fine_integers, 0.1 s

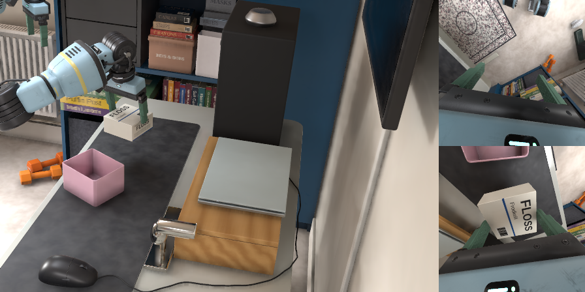R 491 -560 941, 17 8 -98, -43 90 0, 98. L 430 -41 997, 0 0 -100, 0 100 0, 110. Camera -185 -1831 1688, 54 68 -50, 81 -58 9
49142,-55973,94112,-6562,28792,558,9757,43018,-4111,99732,10,-31406,14,11000

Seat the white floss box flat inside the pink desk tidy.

44800,-58085,94314,-5691,29082,547,9261,43009,-4114,99741,10,-31413,4,11000
